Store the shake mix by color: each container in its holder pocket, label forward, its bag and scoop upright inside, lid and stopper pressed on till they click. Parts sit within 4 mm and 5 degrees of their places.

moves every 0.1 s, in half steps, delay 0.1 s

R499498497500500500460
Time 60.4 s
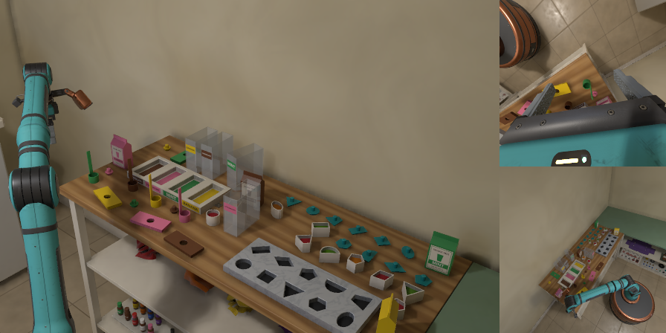C529 R325716680500600500447500585110

R505498498500500500460
R517498503500498500460
R540500511501496498480
R567502519502494497500
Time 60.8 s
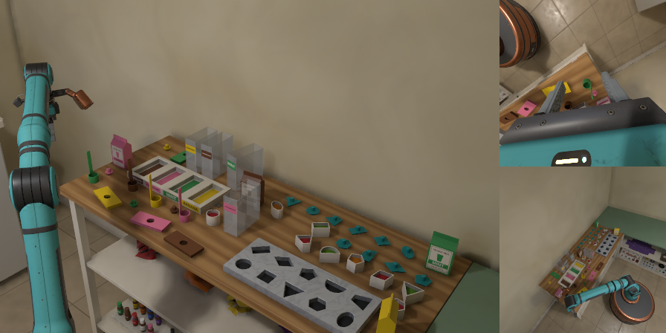C529 R326716680500600500447500585067

R594504528503492495500
R617506536503490495500
R631506540505490496500
R639508542505488496500
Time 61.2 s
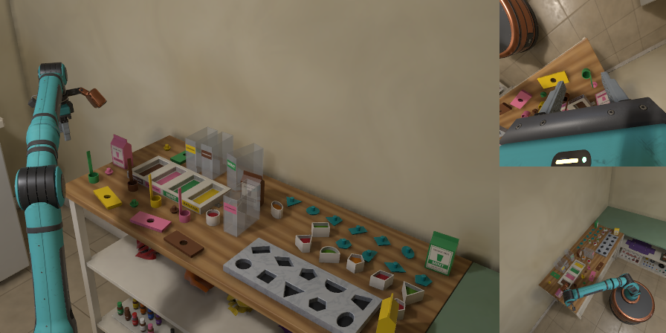C529 R343718686502600501443500582067

R641506543505488496500
R643506544506488494500
R643506544504488493500
R643508544504488493500
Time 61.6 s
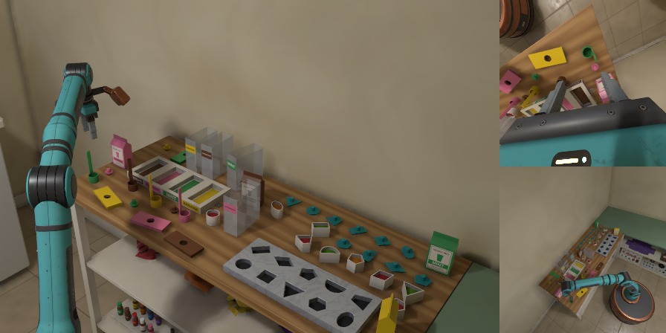C529 R364719693504600504438500578067

R643508544504488493500
R642508546506488494500
R641506543506488494500
R641506543506488494500
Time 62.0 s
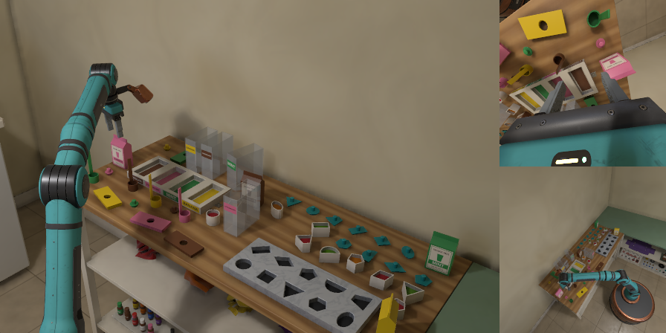C529 R386721700507600506433500574067

R641506543506490494500
R642508546506490494500
R643506544506488494500
R643508544505488496500
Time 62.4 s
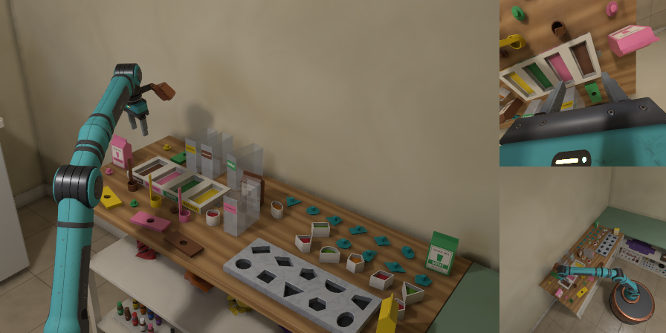C529 R407722708509599509429500570067

R643506544505488496500
R642508546505488496500
R642508546506488494500
R640508545506488494500
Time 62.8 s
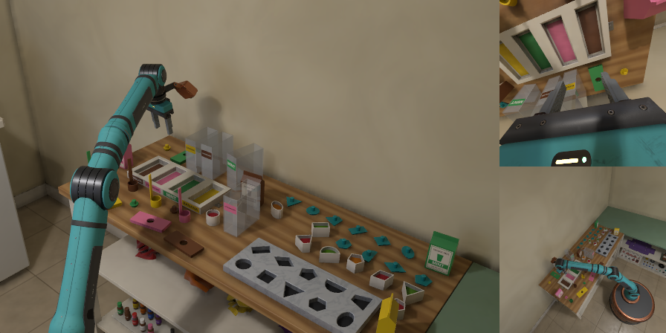C529 R429724715510599512424500565067

R635506542506490494500
R626506537505490496500
R602504530505492496500
R575502522504494497500
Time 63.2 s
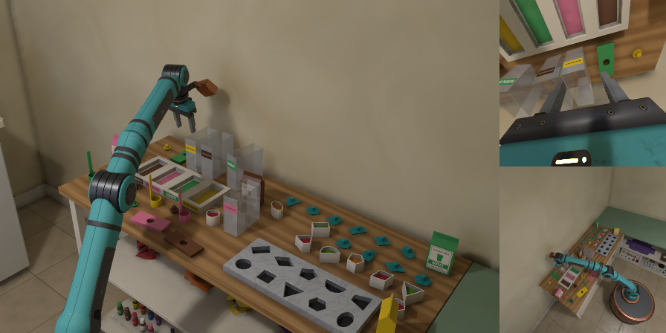C529 R448725722511598515421500561067

R548500513
hold
hold
hold
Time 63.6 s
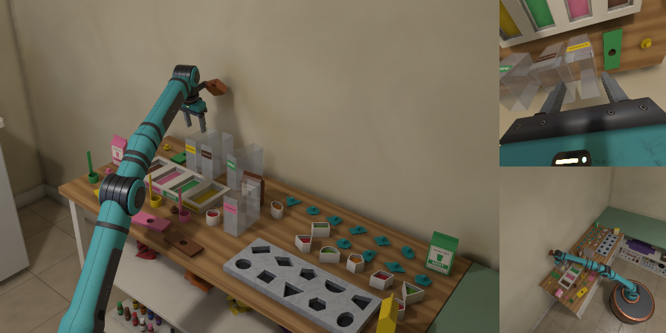C529 R454726724512598516420500560067

R500496496
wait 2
R499500497500498500500
R497508498
R496524500500496500500
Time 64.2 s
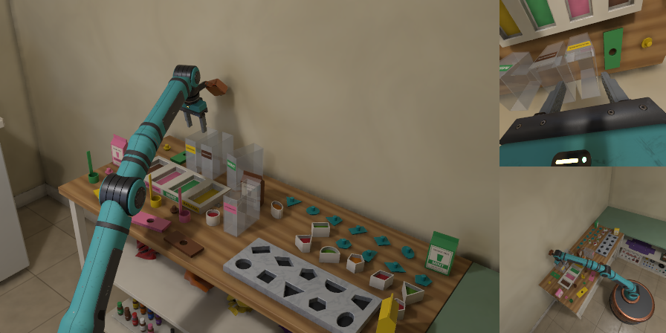C529 R454726724512598516420500559067

R496544500
R496558500
R497564498
R497558498
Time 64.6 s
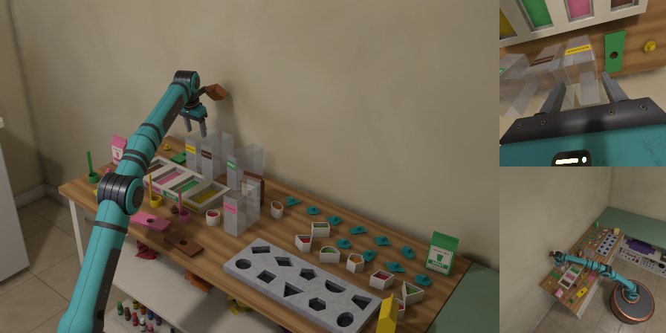C529 R454734724511598516419500558067

R497544496
R498526495
R499514497
hold
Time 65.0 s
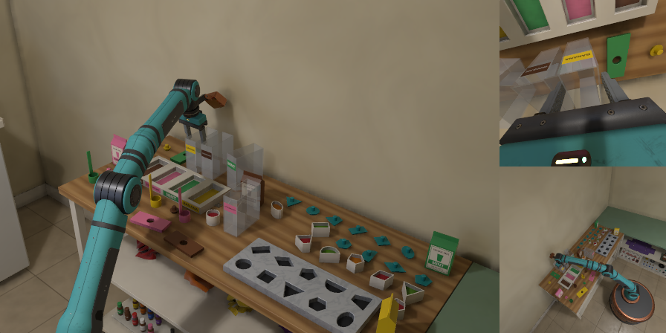C529 R454740724511598516419500558067

R499498497500500500495
hold
R499496497500500500495
hold
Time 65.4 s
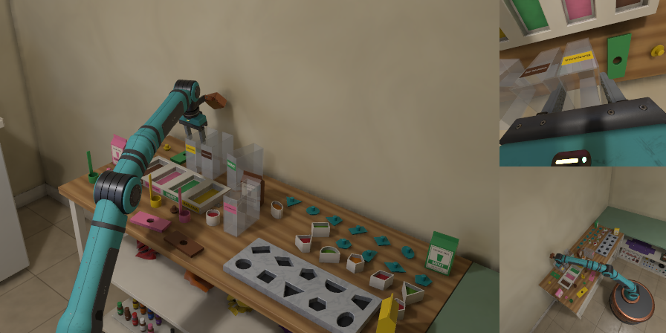C529 R454740724511598516419500558058

R499496497502500501495
hold
hold
hold
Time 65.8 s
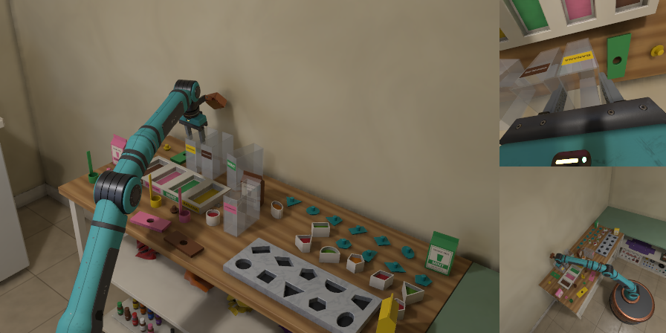C529 R454740724511598516419500558058

hold
hold
hold
R498494495
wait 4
R499482497
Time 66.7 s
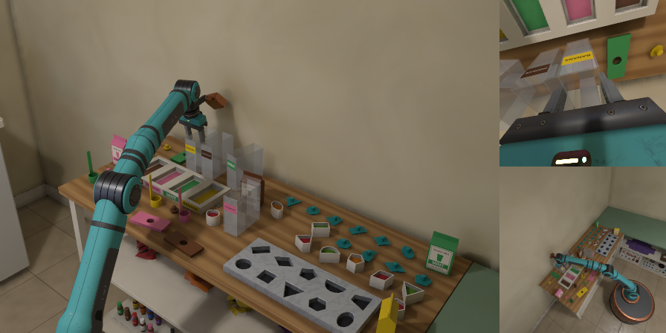C529 R454740724511598516419499558058

R497466496
R492438491
R480416482
R461406464
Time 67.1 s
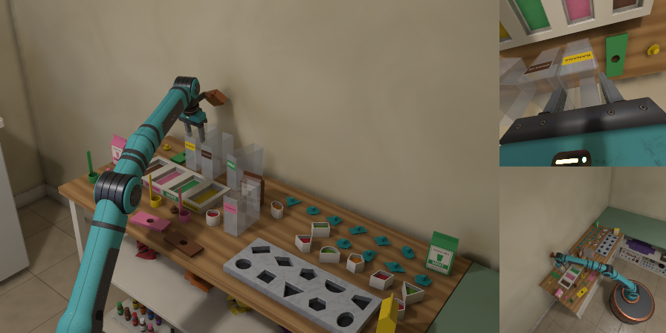C529 R453734723511598516419499558058

R439408445
R418424422
R403440404501500498500
R403462388
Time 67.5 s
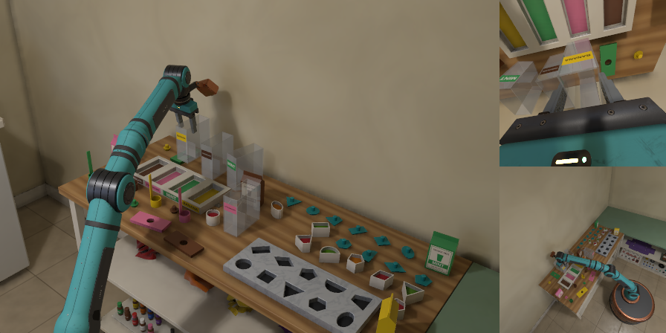C529 R442722714511598516419500558058

R412478379500502500500
R435488379
R466494382
R503494389
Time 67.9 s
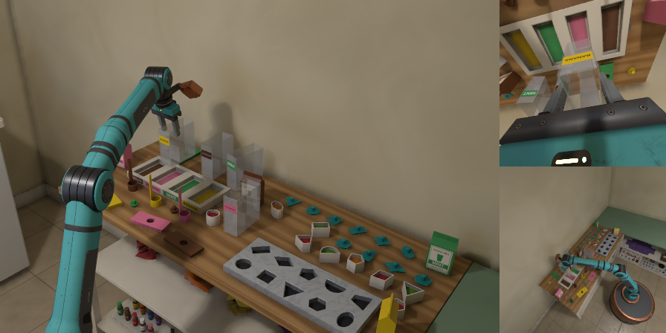C529 R431719696511598516419500559058

R538494395500502500500
R575494400
R603494407
R620494409
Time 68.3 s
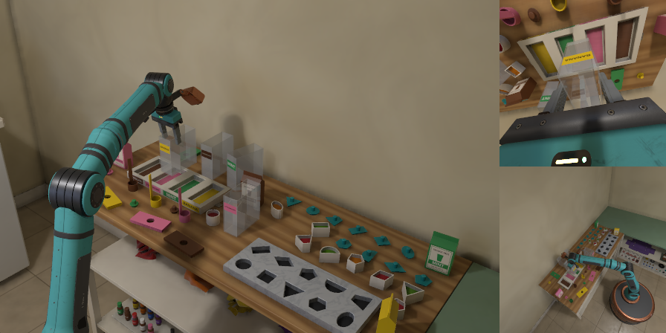C529 R440719681511598516420499559058

R625496412
R615502413
R596510414499502497500
R567528425
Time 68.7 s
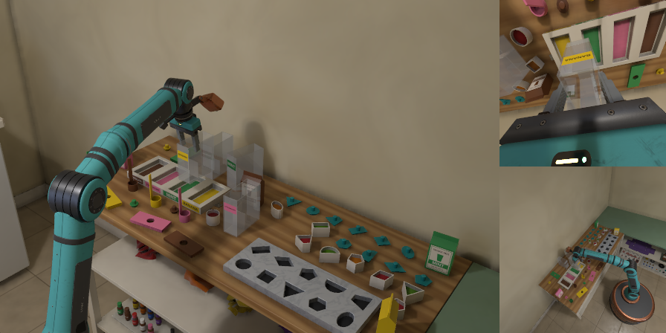C529 R458720669511598516420499560058

R542544438
R520550461
R508546477500500500500
R501530489
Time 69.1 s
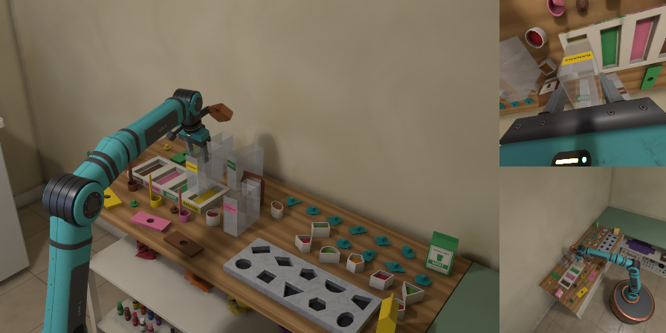C529 R463727661512598516420500560058

hold
hold
R499498497
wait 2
R500500500
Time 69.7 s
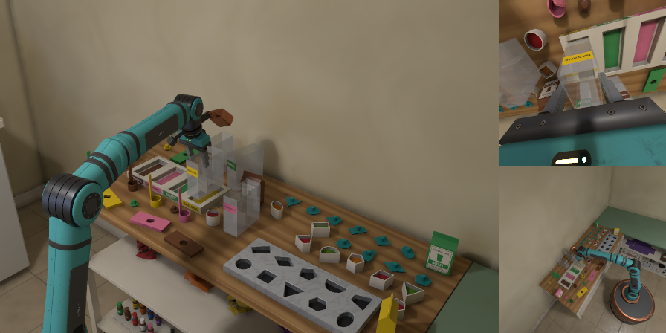C529 R463729661512598516420500560058

R502502501
R502510501
R502514501
R501520498
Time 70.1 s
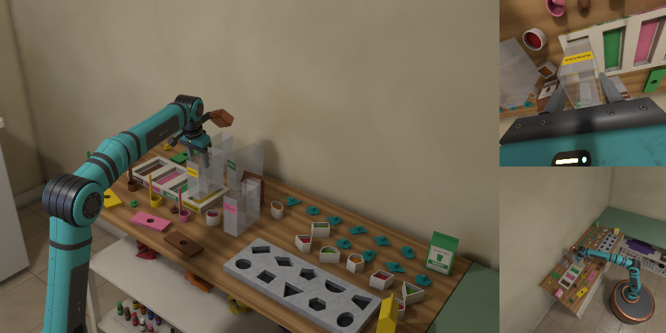C529 R464731662512598516420500560058

R499524497
R499526497
R499526497
R499524497
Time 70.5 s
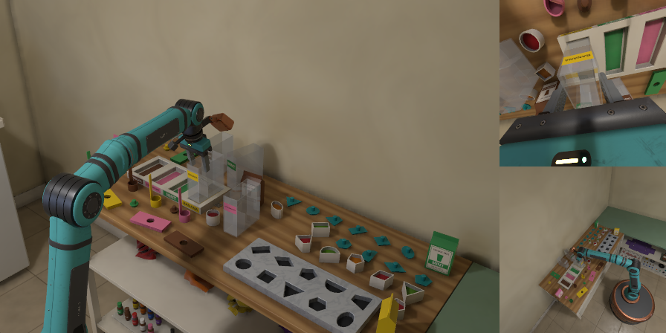C529 R464735662512598516420500560058

R499520497
hold
hold
R499500497
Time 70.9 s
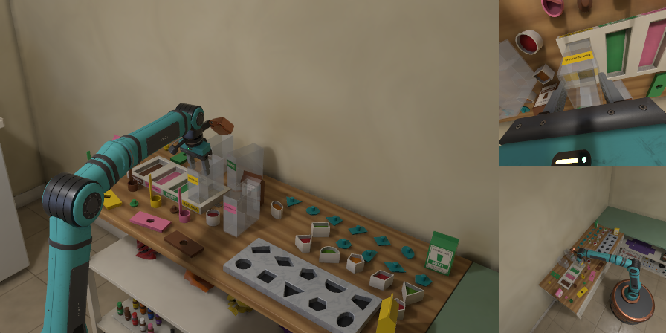C529 R464738662512598516420500560058

hold
hold
R499500497500500500512
hold
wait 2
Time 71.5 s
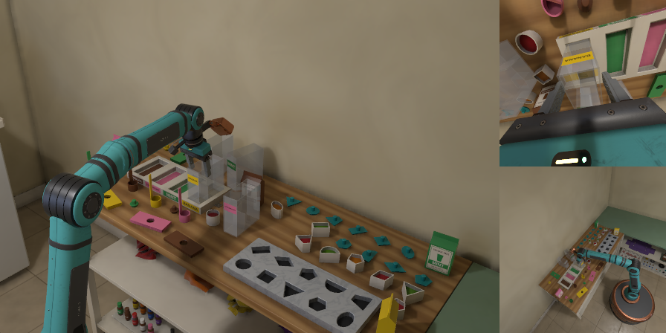C529 R464738662512598516420500560070

R499490497
R499480497
R499460497
R499434497
R502416492
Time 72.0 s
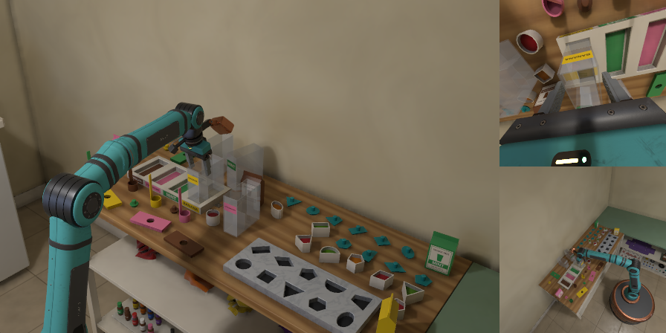C529 R464735662512598516420500560070

R509408484499500502500
R523418467498500503503
R540436449495498504500
R557462427493498505500
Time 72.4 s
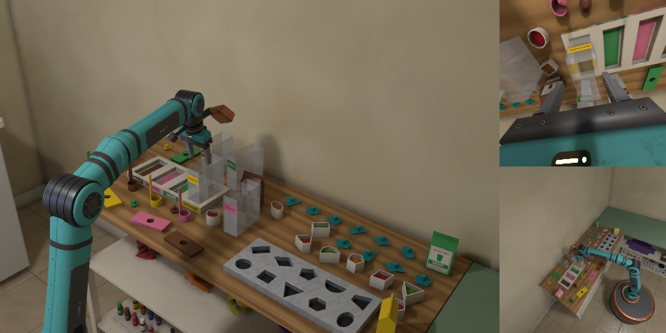C529 R465723659511598515420500560073

R573484408492496507500
R582506395489496508500
R588518389488496509500
R589526387488496509500
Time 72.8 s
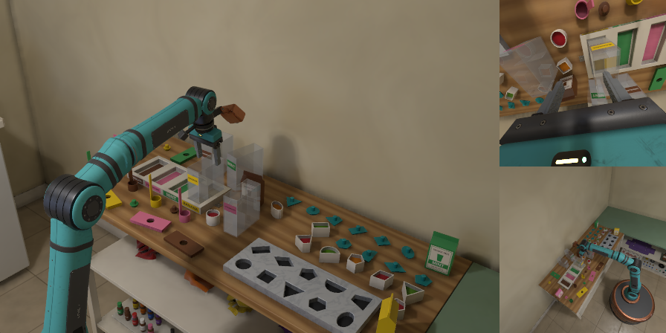C529 R476721646507599511419500559073

R589528387486496508500
R585528390487496507500
R580524398489496508500
R564522415490498506500
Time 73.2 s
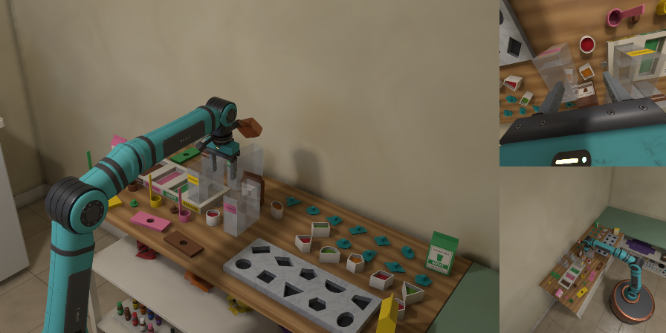C529 R490725630503600504418500557073

R548516435493498505500
R531508458
hold
hold
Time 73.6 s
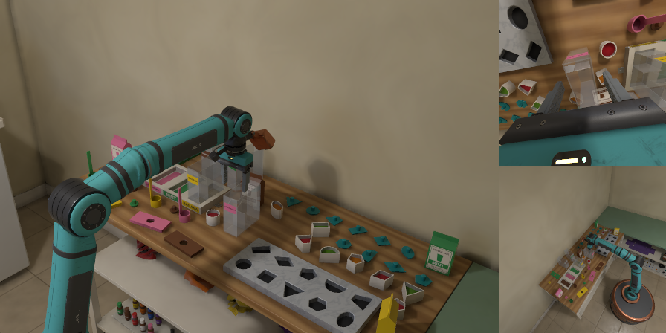C529 R497728621500600501417499556073

hold
hold
R499498497
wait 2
R499504502
R498514503
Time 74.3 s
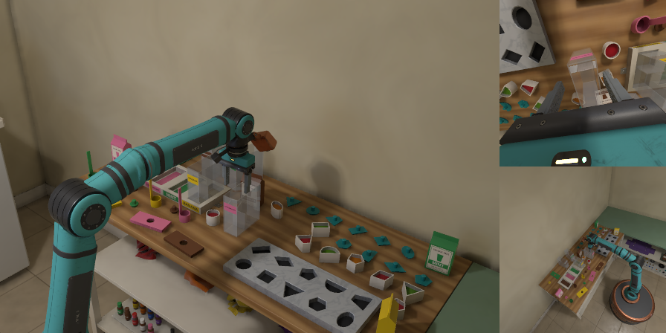C529 R498728620500600500417500556073

R497536505
R497554505
R498566503
R497566501
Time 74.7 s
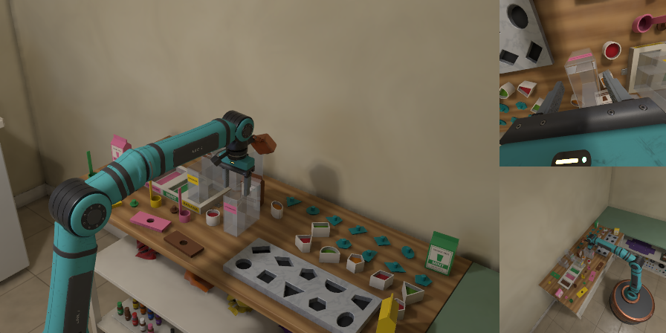C529 R498732621500600500417500556073

R498554499
R499540497
R499522497
hold
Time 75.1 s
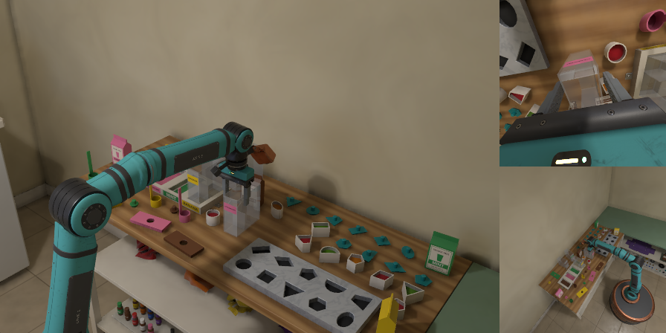C529 R498742621500600500417500556073

hold
R499498497500500500495
hold
hold
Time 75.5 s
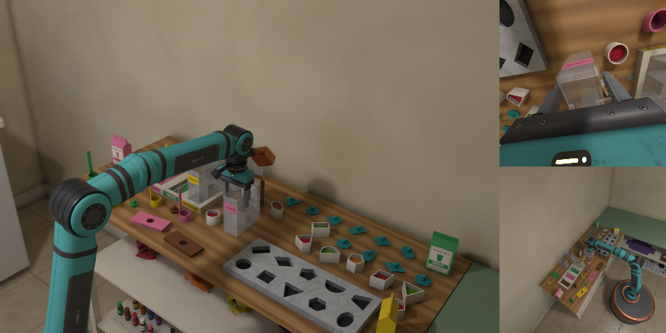C529 R498743621500600500417500556068

R499498497500500500495
hold
R499498497500500500495
hold
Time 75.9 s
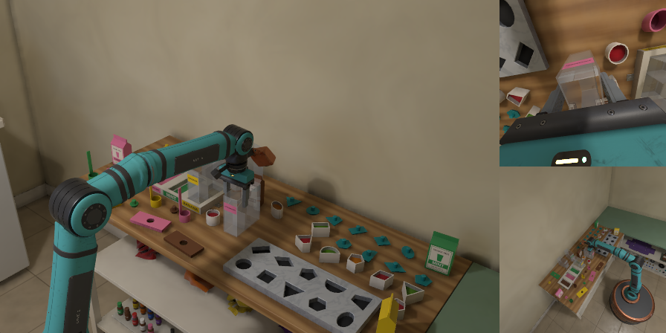C529 R498743621500600500417500556058

R499496497500500500495
hold
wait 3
R499486497
R499468497
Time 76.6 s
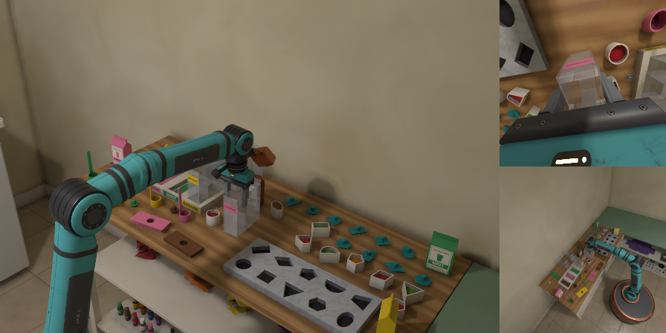C529 R498743621500600500417500556058

R498438499
R498406499
R494376503
R486360508
